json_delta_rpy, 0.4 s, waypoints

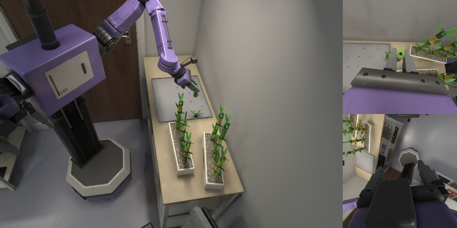R 401 -291 526, 14 26 -96, -17 -94 -28, 94. L 551 366 304, 57 42 -71, 59 -81 0, 20. Base. Camera 856 -340 1014, -33 54 -77, 81 59 6

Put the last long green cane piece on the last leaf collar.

{"right": {"position": {"x": 0.3, "y": -0.5, "z": -0.2}, "rotation": {"roll": 0.1, "pitch": 0.0, "yaw": 0.0}}, "left": {"position": {"x": 44.0, "y": -146.9, "z": 81.7}, "rotation": {"roll": -0.5, "pitch": -0.2, "yaw": -4.6}, "grip": 0.15}, "base": {"forward": 0.2, "left": 0.0, "turn_left": 0.0}}
